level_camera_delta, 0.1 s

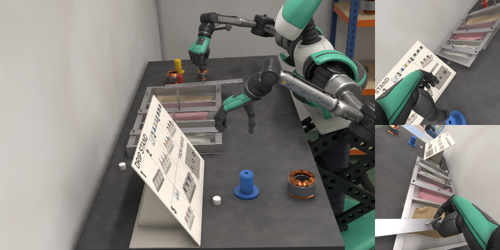R 17 698 1852, -1 100 0, -49 -1 -87, 0, tips 15 38 124, 16 56 125, 7 45 63, -10 43 56, -22 42 51. L 103 647 1202, 0 100 0, 91 1 -42, 71, tips 15 -4 125, 21 -90 126, 4 -90 126, -13 -90 122, -27 -92 108. Base. Camera 845, -3 46 89, 100 7 0

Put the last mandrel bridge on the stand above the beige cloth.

R486499497500500500500t502510496i502491496m500500500r500500500l500500500 L500500500500500500499t500500500i500500500m500500500r500500500l500500500
